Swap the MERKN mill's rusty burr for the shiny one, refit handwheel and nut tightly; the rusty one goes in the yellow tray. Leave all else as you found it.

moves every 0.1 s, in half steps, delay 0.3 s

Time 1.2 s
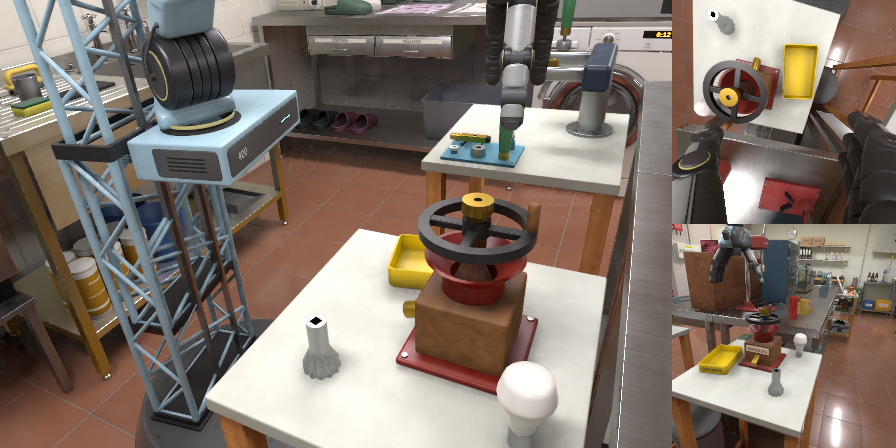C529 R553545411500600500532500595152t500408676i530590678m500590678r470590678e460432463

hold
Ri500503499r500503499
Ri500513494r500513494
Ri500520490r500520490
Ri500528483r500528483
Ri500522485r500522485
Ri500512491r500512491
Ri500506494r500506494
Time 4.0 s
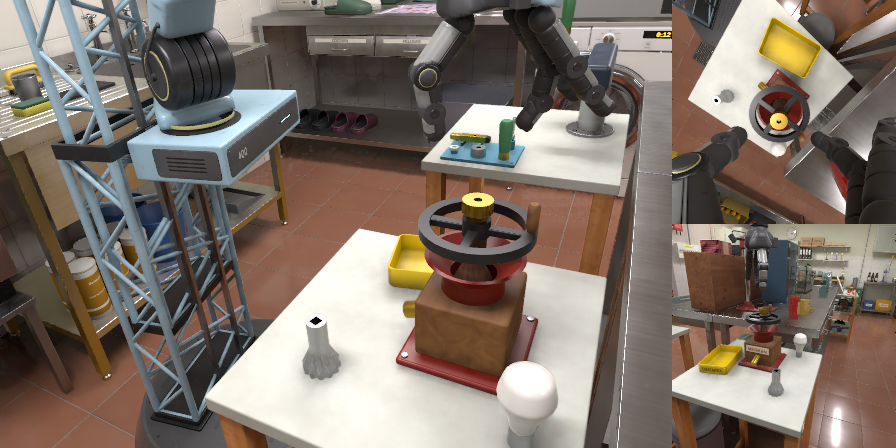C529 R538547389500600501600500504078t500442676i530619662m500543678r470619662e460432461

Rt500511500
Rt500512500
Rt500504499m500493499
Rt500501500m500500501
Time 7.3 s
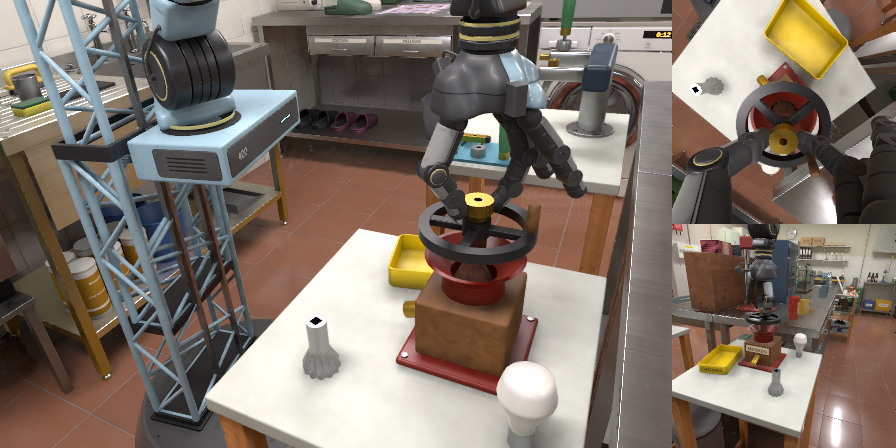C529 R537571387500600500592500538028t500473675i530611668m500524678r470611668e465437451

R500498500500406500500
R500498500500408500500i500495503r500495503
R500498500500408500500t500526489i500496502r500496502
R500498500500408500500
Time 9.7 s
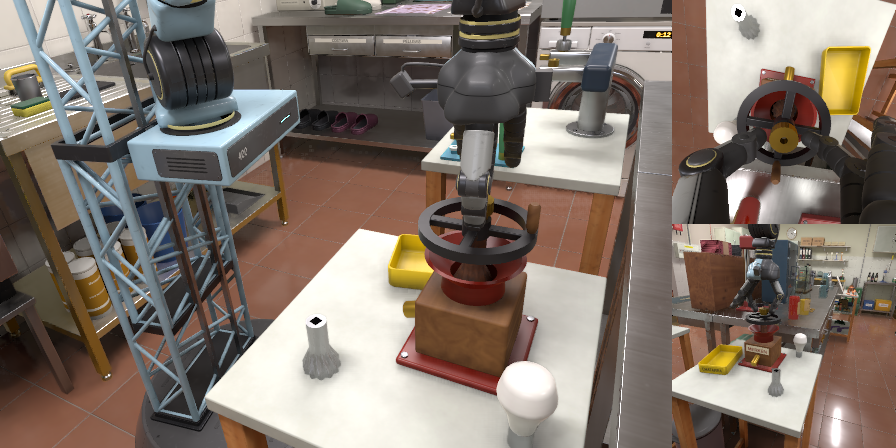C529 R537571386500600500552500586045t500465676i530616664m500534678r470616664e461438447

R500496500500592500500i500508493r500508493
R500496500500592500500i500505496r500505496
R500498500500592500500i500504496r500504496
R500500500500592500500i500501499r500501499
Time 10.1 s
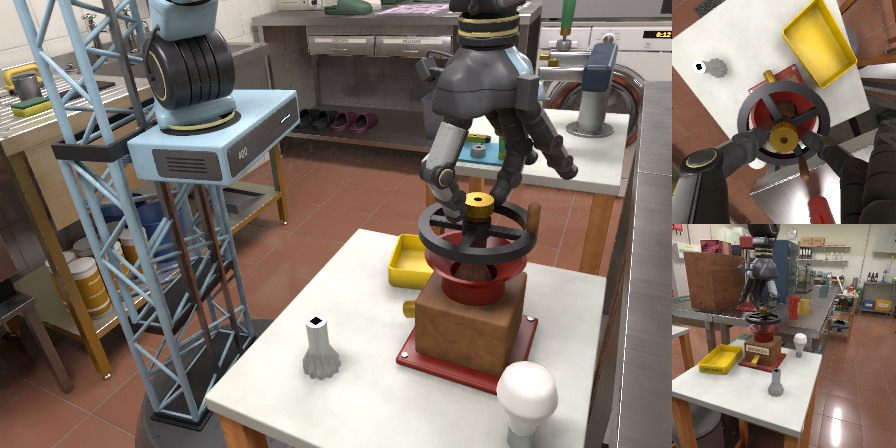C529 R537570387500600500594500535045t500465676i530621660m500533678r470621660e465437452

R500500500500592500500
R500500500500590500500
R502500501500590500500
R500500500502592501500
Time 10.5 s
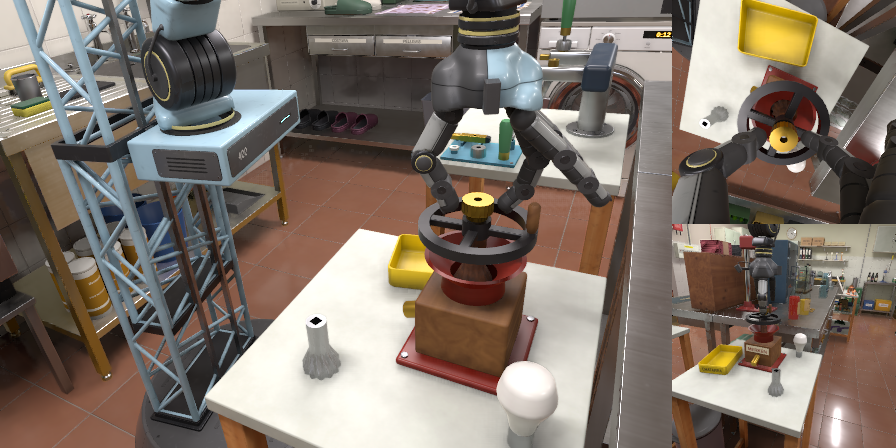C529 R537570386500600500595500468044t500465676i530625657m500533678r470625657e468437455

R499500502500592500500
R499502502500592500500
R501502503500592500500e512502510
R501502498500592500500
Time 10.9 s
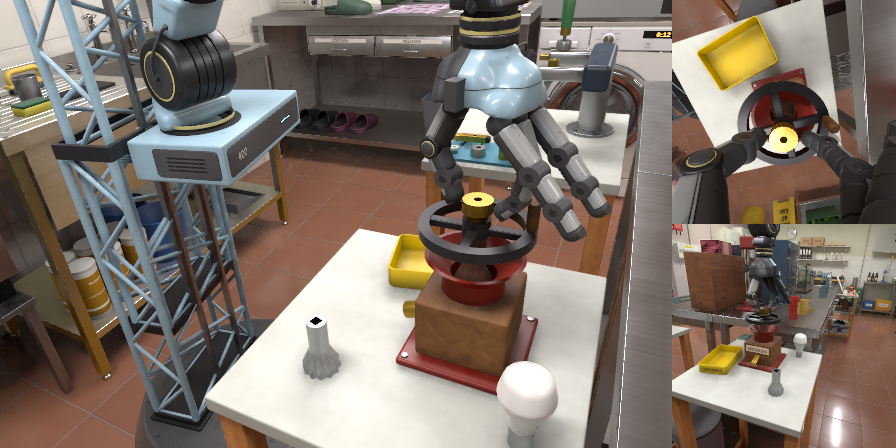C529 R537570386500600500555500416044t500465676i530625657m500533678r470625657e472437459

R499502497500590500500
R500502500500590500500
R501504503500592500500
R499502502500592500500
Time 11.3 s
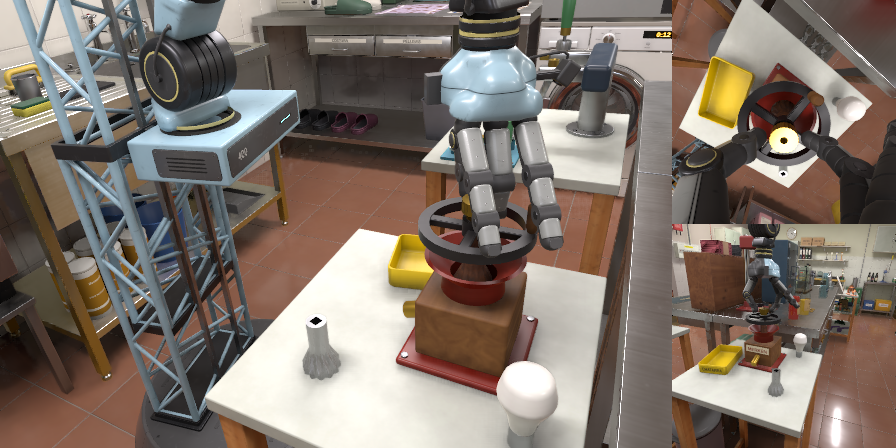C529 R537570386500600500491500400044t500465676i530625657m500533678r470625657e475438462

R500502500500592500500
R500500500500592500500
R500500500500592500500
R500500500500594500500
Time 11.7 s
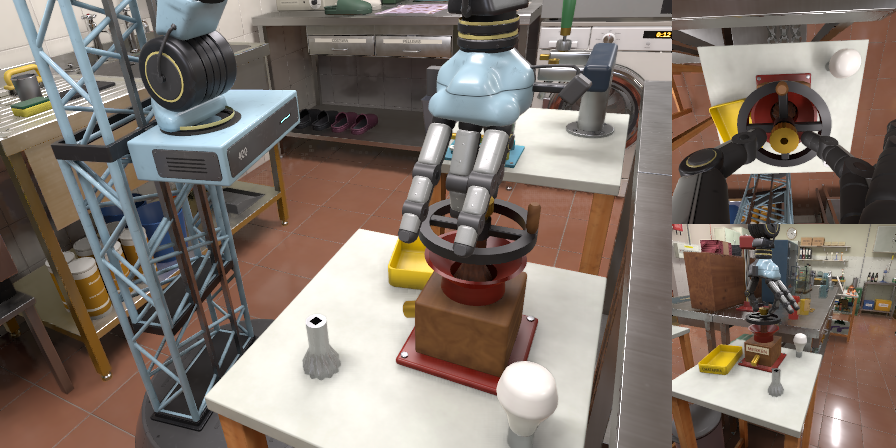C529 R537571387500600500431500428044t500465676i530625657m500533678r470625657e480438465

R502500501500594500500
R502500501502594501500
R500500500502596501500
R500500500500596500500
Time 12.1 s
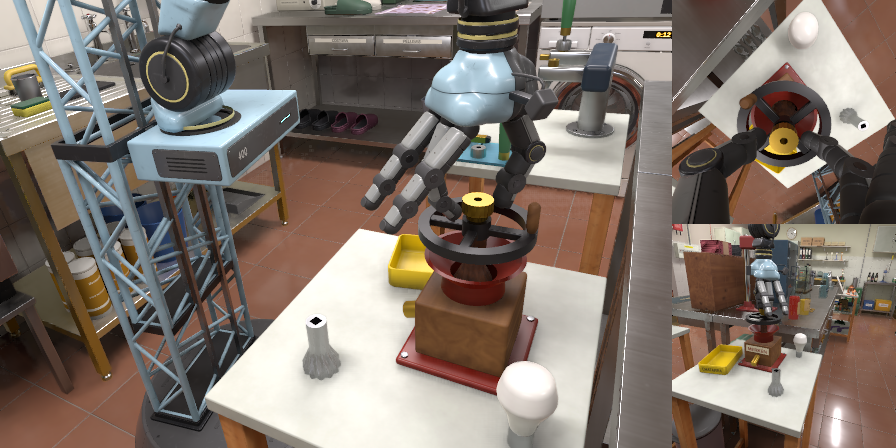C529 R537571387500600500401500488044t500465676i530625657m500533678r470625657e484440470

R500500500499594502500
R500500500499568502500
R501500498500530500500
R498500499
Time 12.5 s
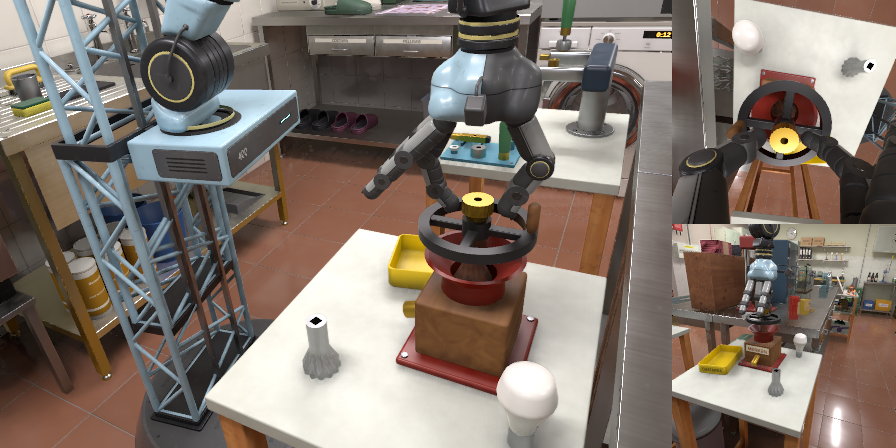C529 R537571387500600500416500555044t500465676i530625657m500533678r470625657e490442475

hold
hold
R500500500t500504500m500496500
R498500499500496500500t500507500m500493500
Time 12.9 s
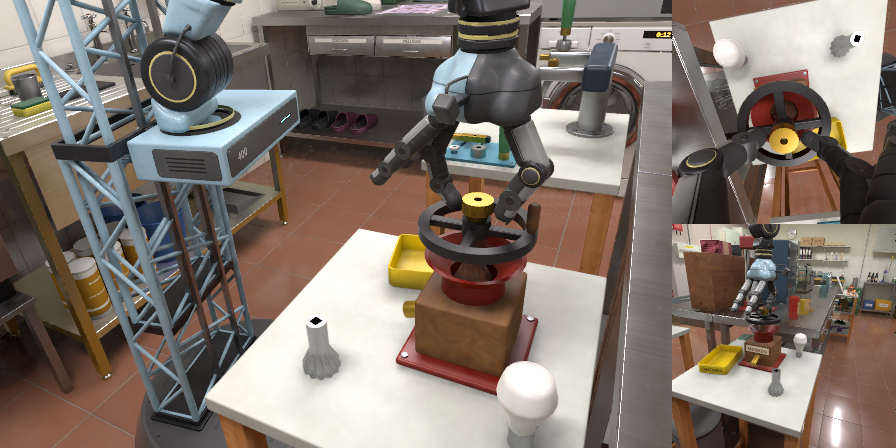C529 R537571387500600500425500566044t500465676i530625657m500533678r470625657e492442476

R498500499500494500500t500502500m500499500
R498500499500492500500t500503499i500498501m500495499r500498501
R500500500500482500500t500501500i500500499m500499500r500500499
R500500500500470500500t500504500i500501499m500496500r500501499
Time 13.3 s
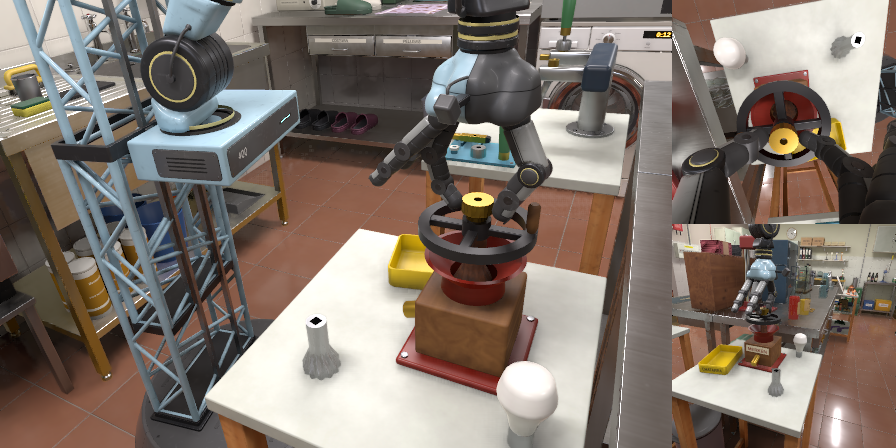C529 R537571387500600500423500564036t500469676i530625657m500528678r470625657e491442475

R500500500500448500500m500497501
R500500500500422500500t500504500m500496500
R498498499500408500500t500502499i500498502m500495498r500498502
R500498500500404500500t500506498i500493506m500489496r500493506
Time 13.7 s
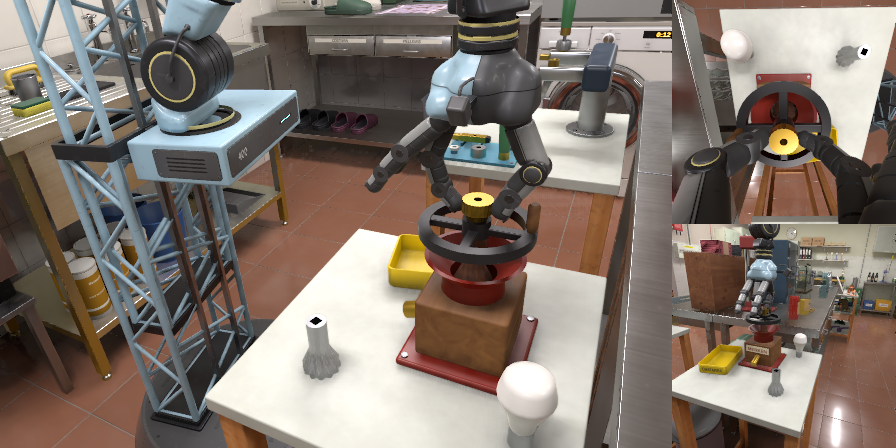C529 R537571387500600500411500545032t500471676i530625656m500526678r470625656e489442474

R500500500500404500500t500510497i500493506m500483494r500493506
R500498500500404500500i500492506m500484495r500492506
R500498500500406500500t500511497i500492506m500483495r500492506
R500498500498406499500i500492506r500492506
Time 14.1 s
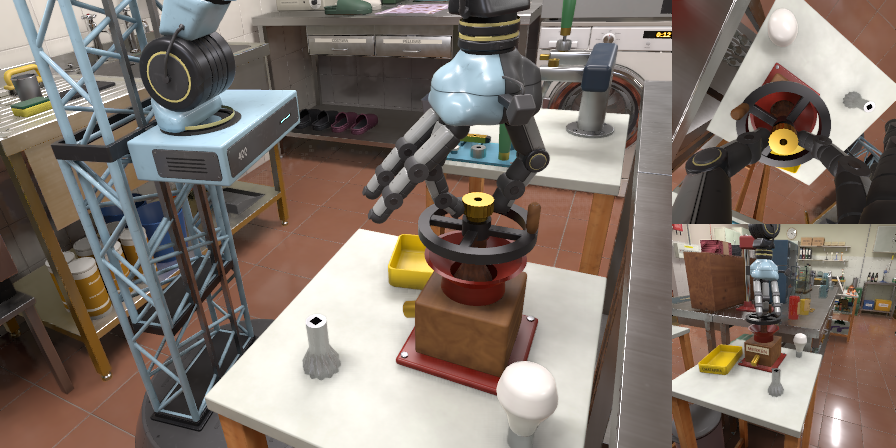C529 R537571386500600500402500478030t500472675i530620661m500525677r470620661e484440469

R500498500500404500500t500511497i500492505r500492505
R500498500500404500500i500492505r500492505
R500498500500408500500i500492505r500492505
R499498502501410498500i500492505r500492505
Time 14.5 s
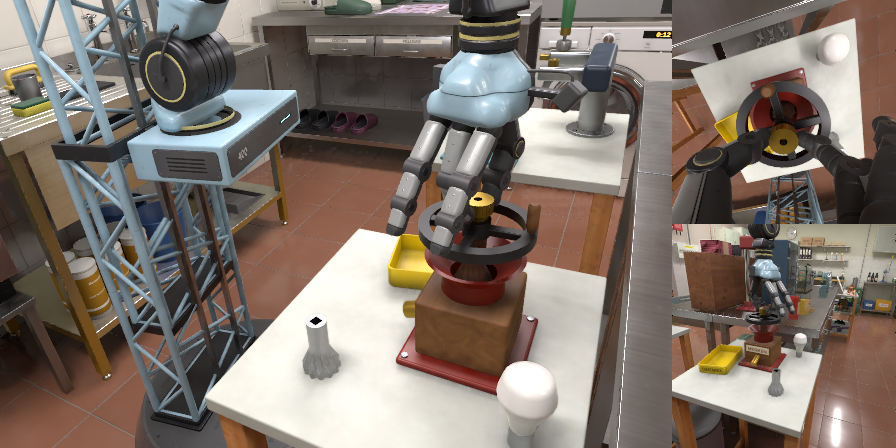C529 R537571386500600500439499420029t500472675i530611667m500524678r470611667e480439465

R499498502501408498500i500492505r500492505
R500498500500408500500i500492504m500483494r500492504
R500498500500408500500
R500498500500408500500
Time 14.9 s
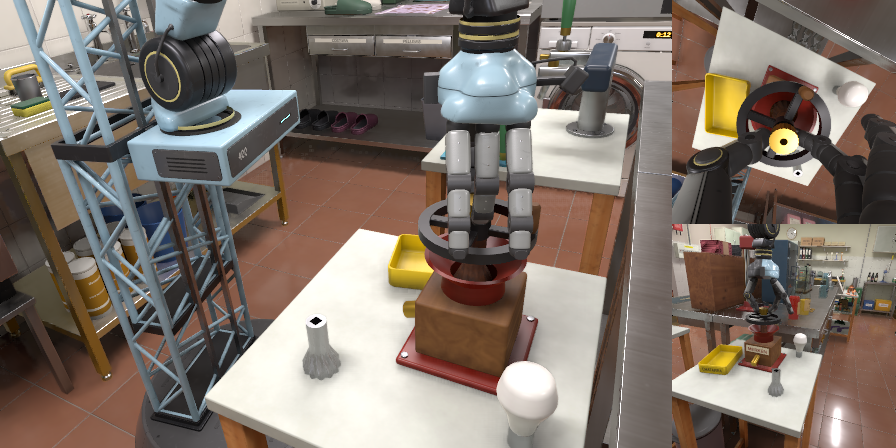C529 R537571386500600500502500400029t500472675i530602673m500525678r470602673e475438461

R499498502500408500500i500497501r500497501
R499498502500410500500
R500498500500410500500
R500498500500408500500
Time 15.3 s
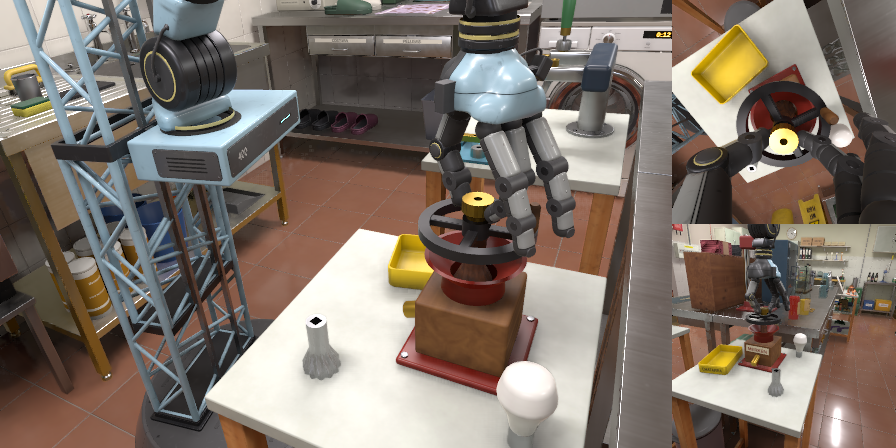C529 R537571387500600500564500423029t500473676i530596676m500525678r470596676e471437458

R500498500500408500500
R500498500500408500500
R500498500500408500500
R500498500500408500500
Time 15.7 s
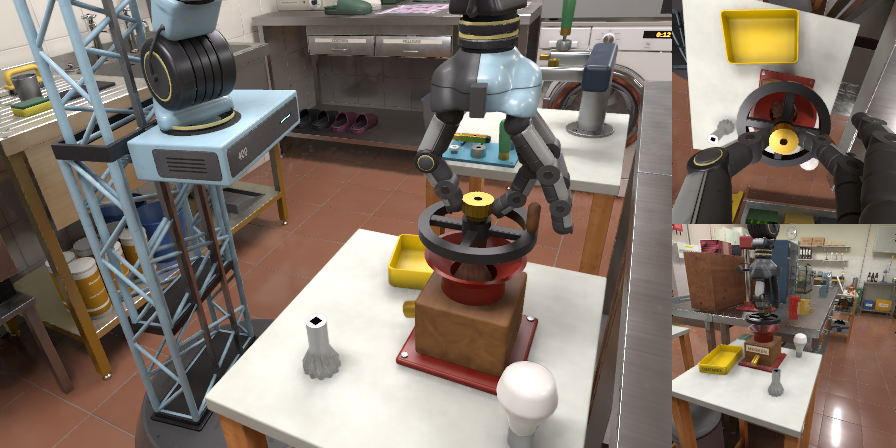C529 R537571387500600500598500479029t500472676i530594676m500525678r470594676e468437454

R500498500500408500500
R500498500500410500500e479502477
R498498499499410502500
R498498499499408502500
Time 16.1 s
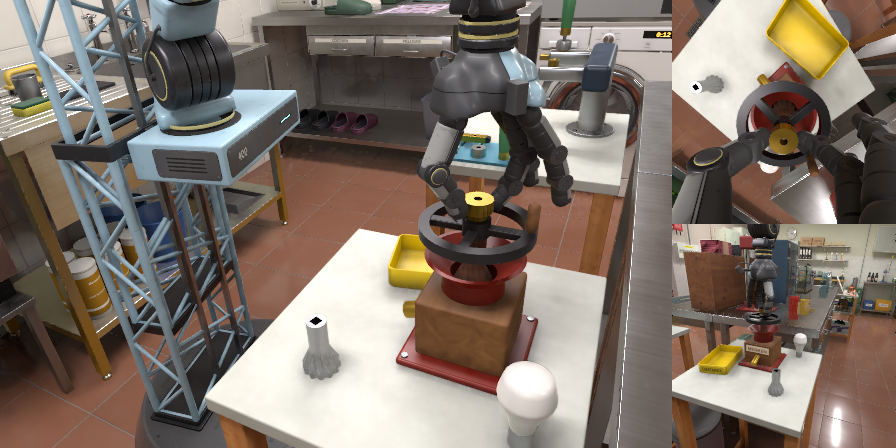C529 R537571387500600500589500545029t500472676i530594676m500525678r470594676e464437451

R500500500500408500500
R500500500500408500500
R498498499500408500500
R500500500500408500500
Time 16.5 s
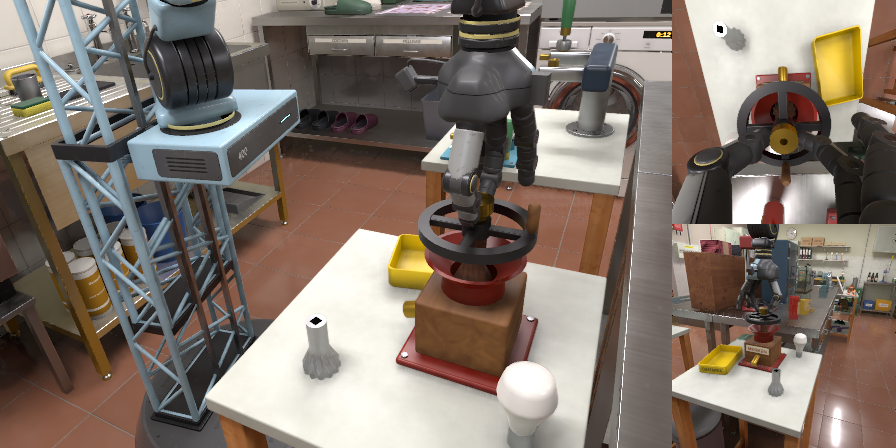C529 R537571387500600500543500590029t500473676i530594676m500525678r470594676e460438446

R498500499500406500500
R498498499500404500500
R500500500500404500500
R500500500500420500500
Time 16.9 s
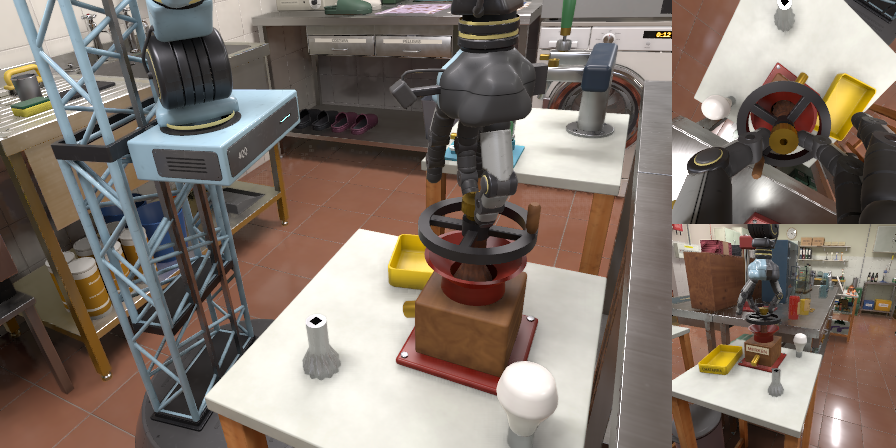C529 R537571387500600500476500597029t500473676i530594676m500525678r470594676e456439442

R500500500500456500500
R500500500500486500500
hold
hold
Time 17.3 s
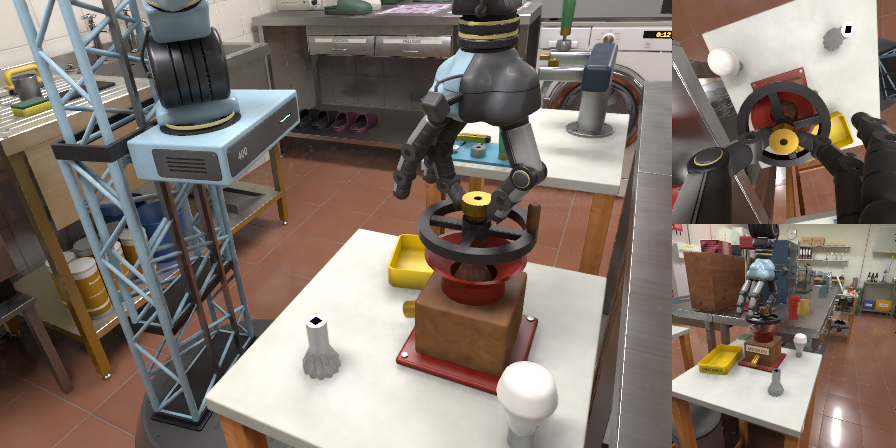C529 R537571387500600500430500571029t500473676i530594676m500525678r470594676e453440438

R501500498500502500500t500506498m500490497
R501500498500504500500t500501500m500498500
R501500498500508500500t500499500m500501500
R500500500500512500500
R499500502500520500500t500499500
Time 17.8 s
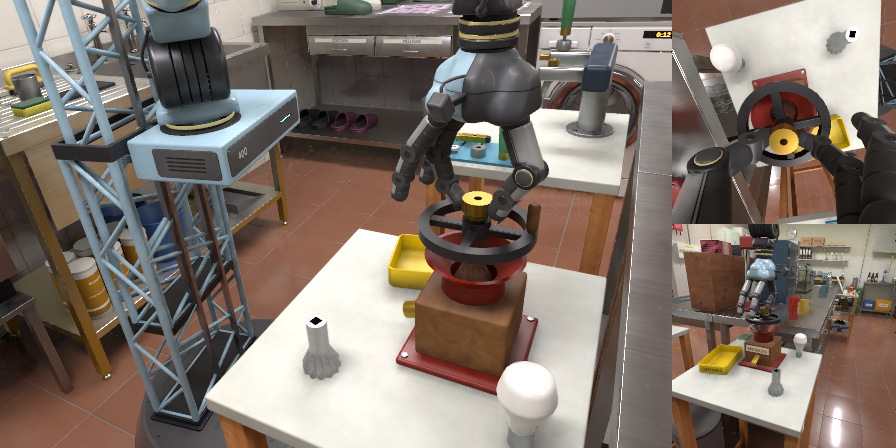C529 R537571387500600500429500571029t500473676i530594676m500525678r470594676e453440437

R499500502500534500500t500498500m500500499
R500500500500560500500t500495500m500503500
R500500500500584500500t500493500i500514493m500507500r500514493
R502500501500594500500i500517491m500507500r500517491
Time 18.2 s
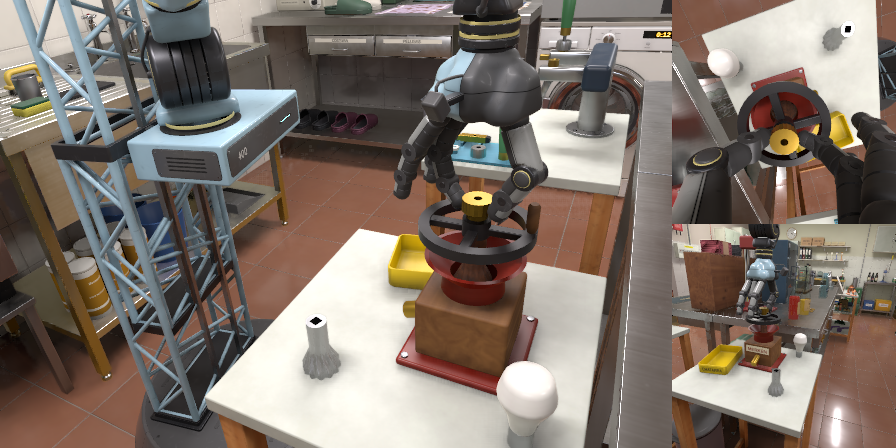C529 R537571386500600500438500579033t500471676i530594676m500527678r470594676e454440439

R500500500500596500500t500497500i500517490m500504500r500517490
R500498500500596500500i500516489m500501500r500516489
R499498502500594500500t500501500i500514490m500499500r500514490
R499498502499592502500i500511492r500511492
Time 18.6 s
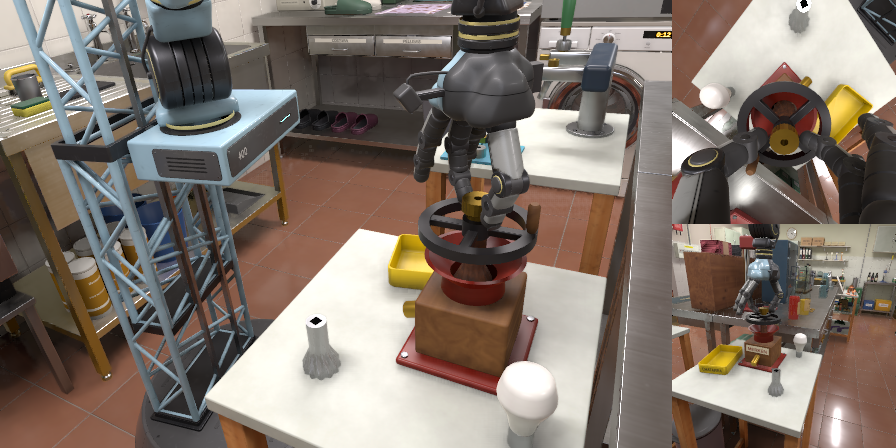C529 R537571387500600501493499600045t500465676i530607670m500533678r470607670e458439443

R500500500499590502500
R500498500500590500500i500502498r500502498
R500498500500590500500
R500496500500592500500i500502498r500502498
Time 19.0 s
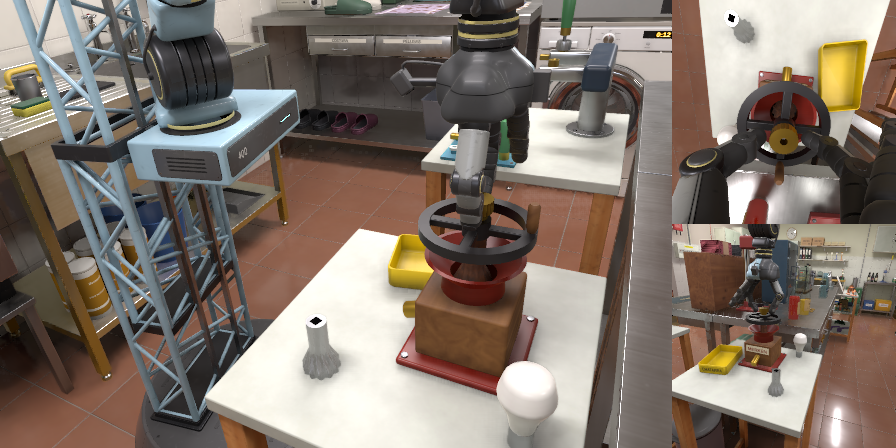C529 R537571387500600500558500581045t500465676i530623658m500533678r470623658e462438448

R502496501500592500500i500503497r500503497
R500498500500592500500
R499498502500590500500
R500500500500590500500
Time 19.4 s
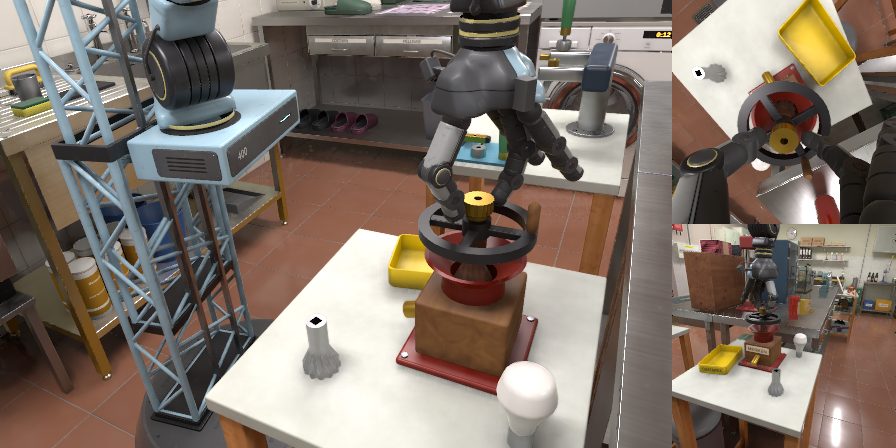C529 R537570387500600500596500528044t500465676i530622659m500533678r470622659e466437452

R500500500500592500500i500504496r500504496
R500500500500592500500
R500500500500590500500
R500500500500590500500
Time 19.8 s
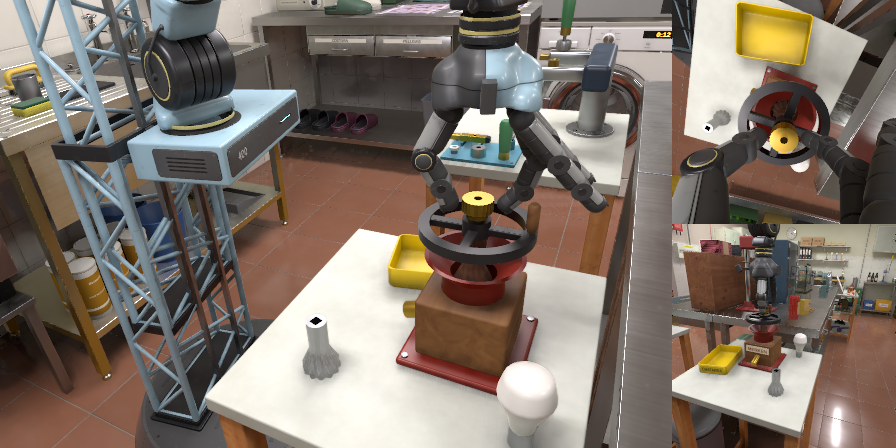C529 R537570387500600500593500463044t500465676i530622659m500533678r470622659e469437456

R500502500500592500500
R500502500500592500500
R499502502500590500500
R499502502500590500500
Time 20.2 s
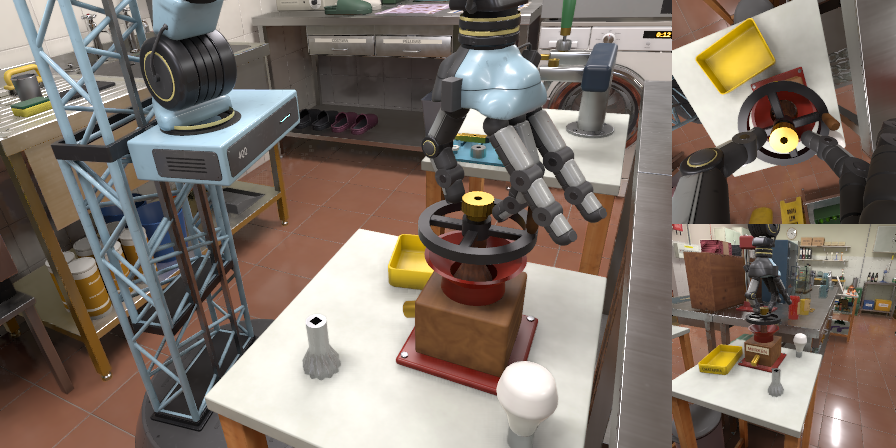C529 R537570387500600500550500413044t500465676i530622659m500533678r470622659e473437459

R500502500500592500500
R501502498500592500500
R500502500500592500500
R500500500500592500500e516504515
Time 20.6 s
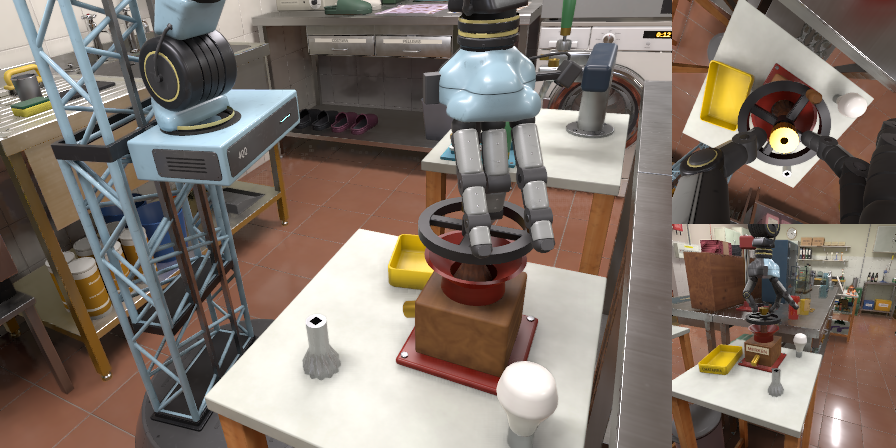C529 R537570387500600500485500401044t500465676i530622659m500533678r470622659e477438463

R500500500500594500500
R500500500500594500500
R500500500499594502500
R500500500500594500500
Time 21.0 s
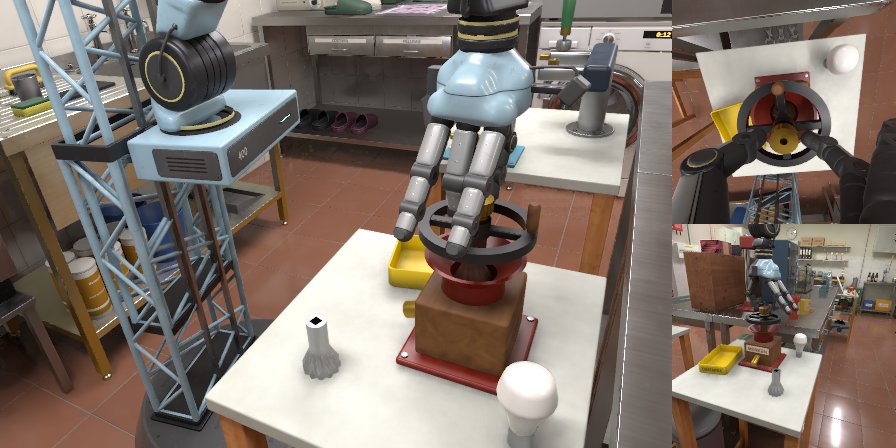C529 R537571387500600500426500432044t500465676i530622659m500533678r470622659e481439466

R500500500500596500500
R500500500502596501500
R502500501502594501500
R500500500500594500500
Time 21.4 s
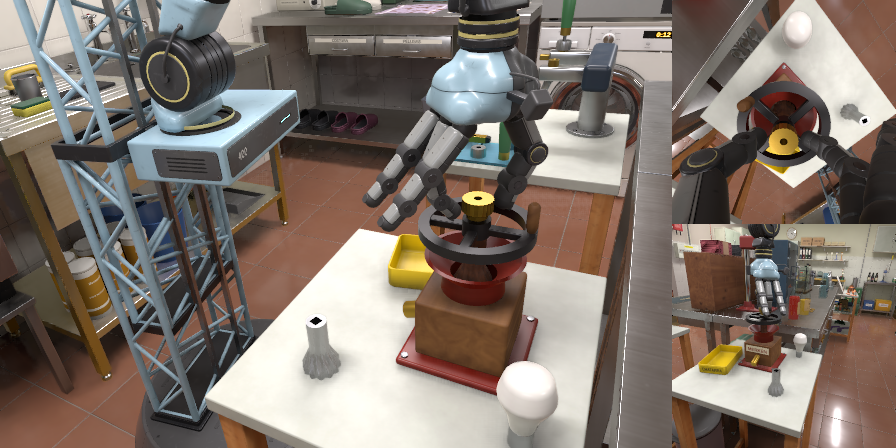C529 R537571386500600500400500495044t500465676i530622659m500533678r470622659e486440471

R498500499500572500500
R500500500499534502500
hold
hold
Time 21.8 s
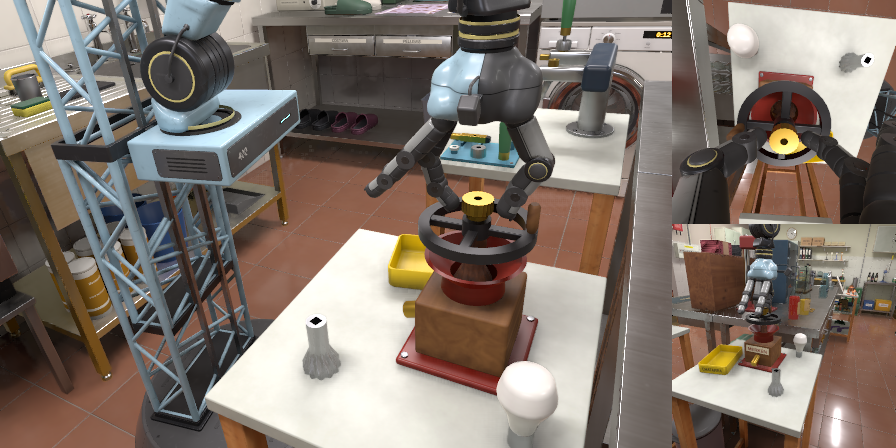C529 R537571386500600500420500559044t500465676i530622659m500533678r470622659e491442475

Ri500502498r500503498
R498500499500498500500t500504500m500496500
R498500499501496498500t500505500m500495500
R500498500501492498500t500505500i500503497m500495500
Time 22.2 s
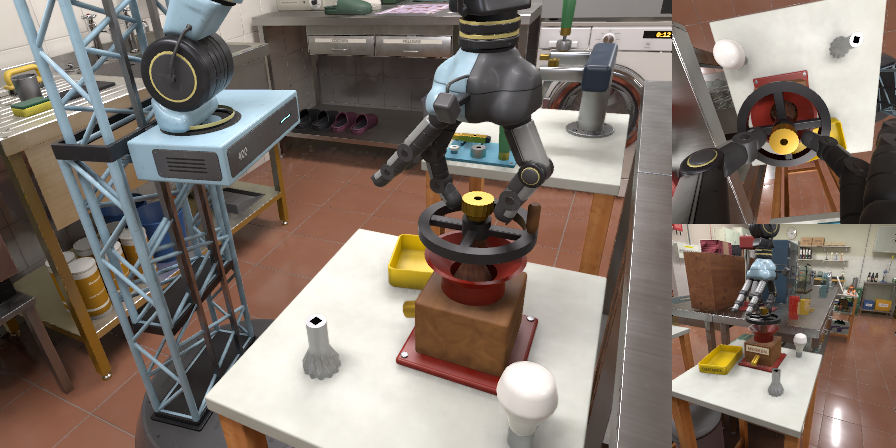C529 R537571386500600500424500566044t500465676i530622659m500533678r470622659e492443476

R500498500500488500500t500505500m500495500
R500500500500478500500t500505500m500495500
R500500500500466500500t500502499m500498499
R500500500500440500500t500505498i500502498m500491497r500496504
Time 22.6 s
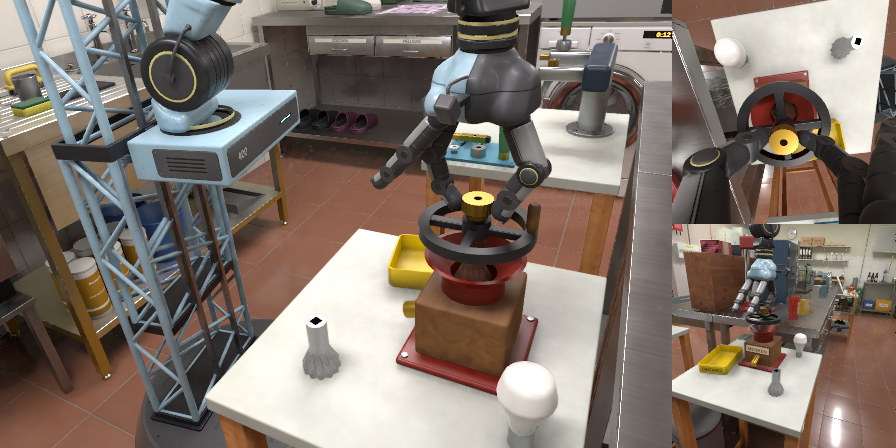C529 R537571386500600500422500562035t500470676i530621660m500528678r470624657e491442475

R500500500500418500500t500509497i500498502m500485495r500493506
R500500500500406500500t500511496i500494505m500483494r500493506
R500498500498404499500t500511497i500493506m500483495r500492506
R500498500498404499500i500492506r500492506
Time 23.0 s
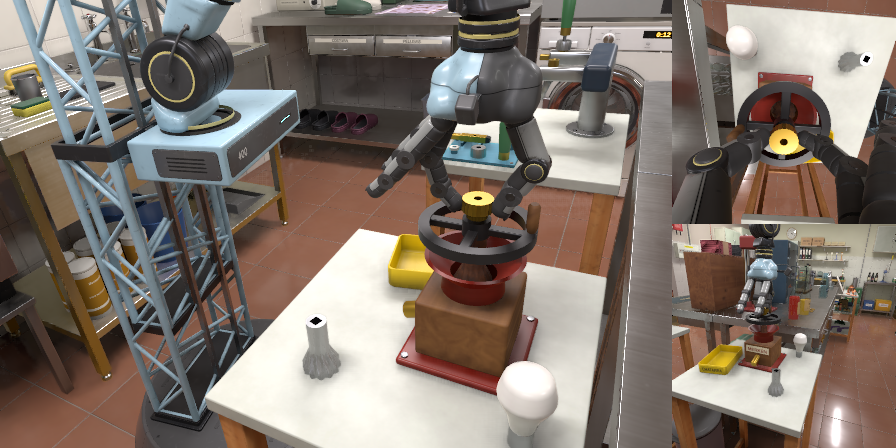C529 R537571386500600500406500533031t500472676i530620661m500526678r470623658e488441472

R499498502500404500500t500511497i500494504r500492506
R499498502500406500500i500495503r500492505
R499498502500406500500i500496503r500492505
R499498502500408500500i500495503r500492505
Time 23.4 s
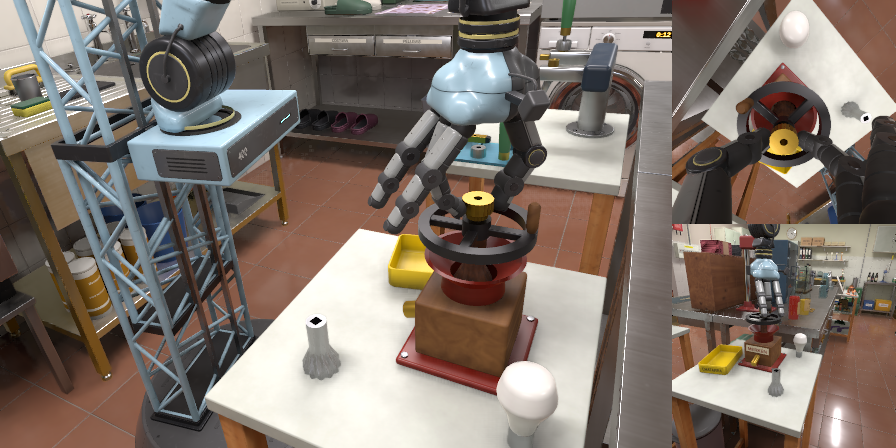C529 R537571386500600500406500465030t500472675i530612668m500525678r470614666e483439468

R500498500500408500500i500495503r500492505
R497498501500408500500i500499501
R497498501500410500500i500498501m500483494
R498498499500410500500
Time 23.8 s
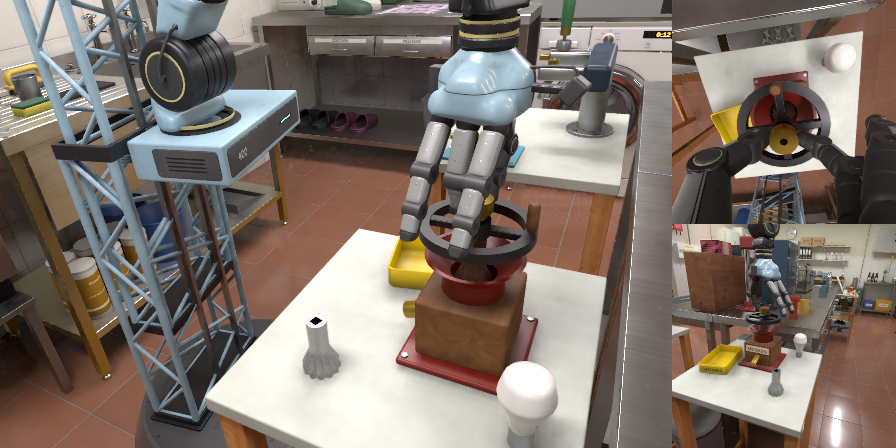C529 R537571386500600500450500414030t500472675i530606671m500525678r470604672e478438464

R498498499500408500500i500499500
R497498501500408500500i500499500
R499498502500408500500i500498501
R500498500502408501500i500496502
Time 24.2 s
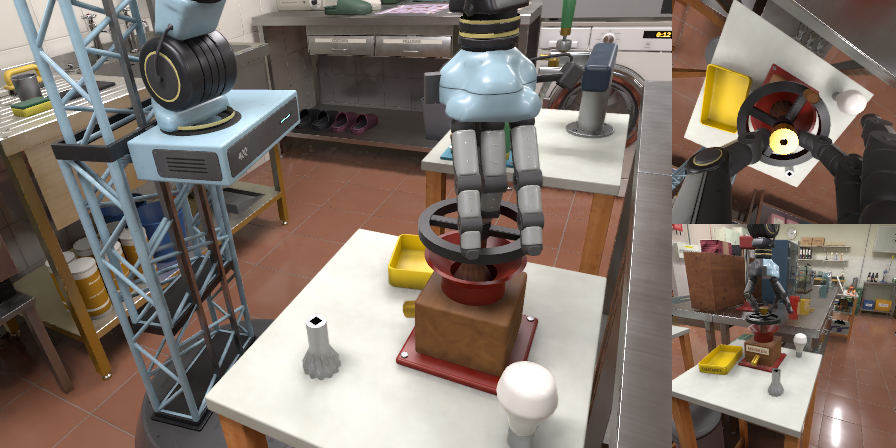C529 R537571387500600500514500401030t500472675i530603673m500525678r470600675e474437461

R498498499502410501500e478500476
R498498499500410500500
R498498499500408500500i500497501
R500498500500408500500
